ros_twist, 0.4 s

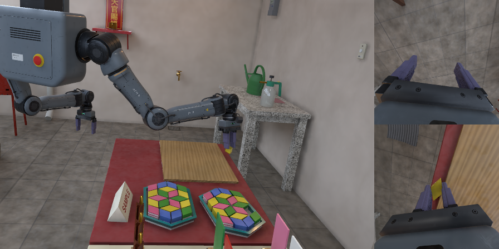R 347 -739 826, -12 -17 -98, -76 64 -2, 27. L 498 139 684, 0 0 -100, 0 100 0, 94. Base. Camera -1052 -904 1340, 92 25 -30, 29 -95 11

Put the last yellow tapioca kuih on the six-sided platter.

right_twist: {linear: {x: -0.215, y: -0.072, z: 0.026}, angular: {x: 0.00, y: 0.00, z: -0.13}}
right_gripper: {position: 0.024}
left_twist: {linear: {x: 0.000, y: 0.000, z: 0.000}, angular: {x: 0.00, y: 0.00, z: 0.00}}
left_gripper: {position: 0.094}
cmd_vel: {linear: {x: 0.000, y: 0.000}, angular: {z: 0.000}}
